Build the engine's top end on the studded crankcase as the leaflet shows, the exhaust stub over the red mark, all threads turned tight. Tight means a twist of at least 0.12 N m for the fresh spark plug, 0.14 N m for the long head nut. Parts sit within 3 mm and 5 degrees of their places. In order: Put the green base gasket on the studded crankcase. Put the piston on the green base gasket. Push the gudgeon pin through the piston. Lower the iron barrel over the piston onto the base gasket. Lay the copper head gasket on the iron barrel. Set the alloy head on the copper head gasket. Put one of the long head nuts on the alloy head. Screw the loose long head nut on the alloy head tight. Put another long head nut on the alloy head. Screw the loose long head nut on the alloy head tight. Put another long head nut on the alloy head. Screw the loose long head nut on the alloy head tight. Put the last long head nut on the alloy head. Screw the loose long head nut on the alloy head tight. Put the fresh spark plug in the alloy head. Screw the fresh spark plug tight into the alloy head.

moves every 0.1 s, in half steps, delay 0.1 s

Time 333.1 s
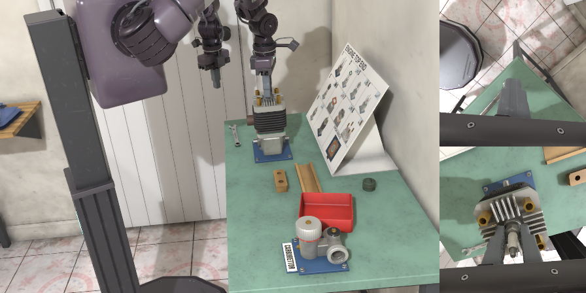C528 R521640588500600500466500406020e513528524 L479655654500600500578500562000e415554670

R498498496500606500500
R498498496500616500500
R500498497500616500500
R500498497500616500500
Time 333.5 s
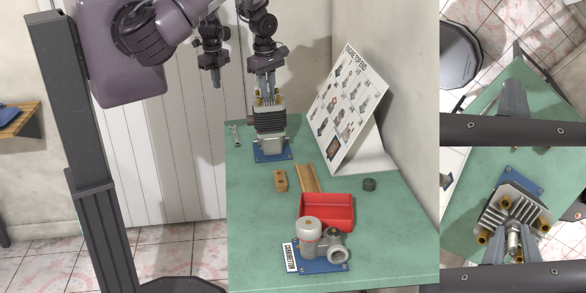C528 R521640588500600500409500459020e518535521 L480655654500600500578500562000e415554670

R500498497500616500500
R501498496500618500500
R501498496500618500500
R501498496500618500500e508528499
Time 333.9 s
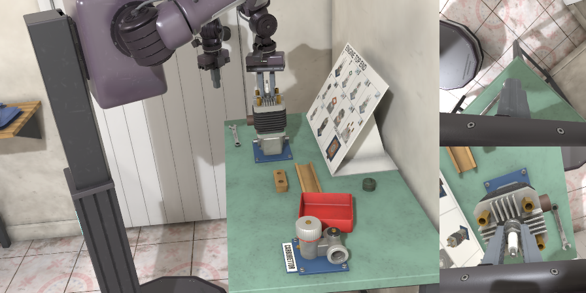C528 R520641588500600500410500545020e522543518 L479655654500600500578500562000e415554670

R502498497498616499500
R502498497498616499500e501510506
R502498497500618500500e499502504
R504498495498618499500e498500506
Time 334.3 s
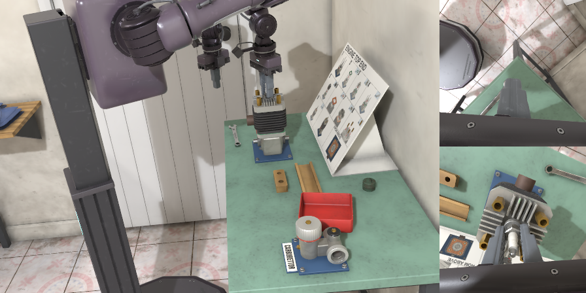C528 R520641588499600500478500598020e522546518 L479655654500600500578500562000e415554670

R504498495498618499500e497500508
R502498494498616499500e498502506
R502498494498616499500e498496503
R502498494498618499500e498500506
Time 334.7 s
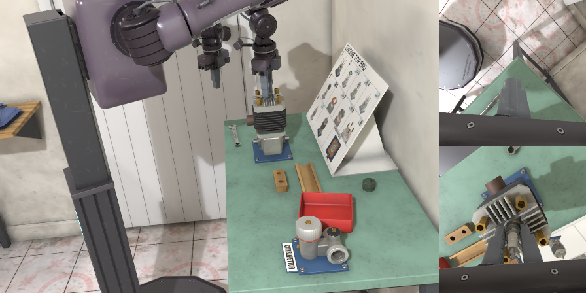C528 R520641588499600500562500578020e522546517 L479655654500600500578500562000e415554670

R502498494498618499500e497498508
R502498494498616499500e497498508
R500498493498614499500e498500506
R500498493498604499500e498500506
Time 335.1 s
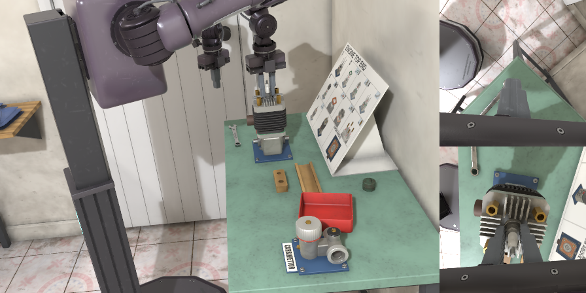C528 R521641588500600500600500501020e523546517 L479655654500600500578500562000e415554670

R500498493500590500500e496496509
R500498493500566500500
R500498493498544499500
R500498493498522499500
